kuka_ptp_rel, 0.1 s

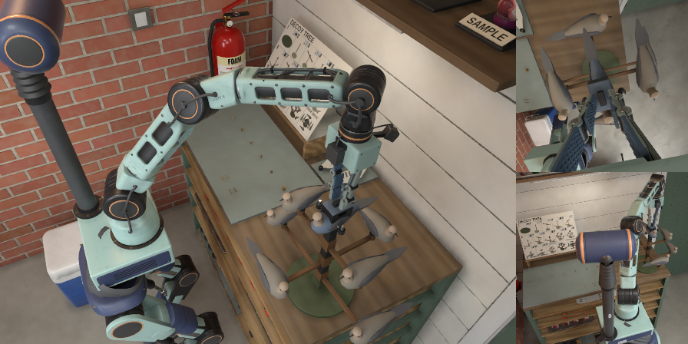R joints 17 32 -38 52 18 101 -51, 462 -323 394, -2 -1 -100, 7 -100 1, 24. Torso joints 328. Base. Camera 35 -785 1092, 30 63 -72, 90 -43 0

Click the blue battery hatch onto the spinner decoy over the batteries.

PTP_REL {A1 0.39, A2 1.62, A3 0.50, A4 -3.51, A5 0.79, A6 1.77, A7 1.39}
GRIP(31.8)
